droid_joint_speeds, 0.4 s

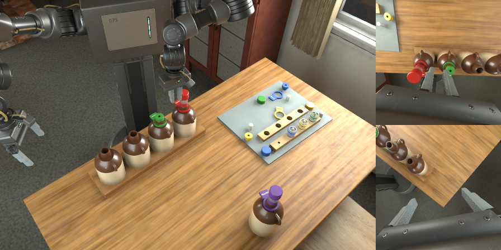R joints 127 39 -133 73 -69 42 -131, 599 -393 391, 7 25 -97, 97 -26 0, 110. L joints 119 17 -106 118 -70 21 24, 440 112 328, 1 0 -100, 23 -97 0, 21. Torso joints 760. Base. Camera 1334 -84 1234, -63 17 -76, 26 96 0

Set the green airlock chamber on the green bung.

[0.02, 0.01, 0.02, 0.05, 0.00, -0.03, 0.03, 0.00, 0.17, 0.36, -0.25, 0.21, 0.08, -0.03, -0.12, 0.48, 0.002, 0.000, 0.000, 0.000]
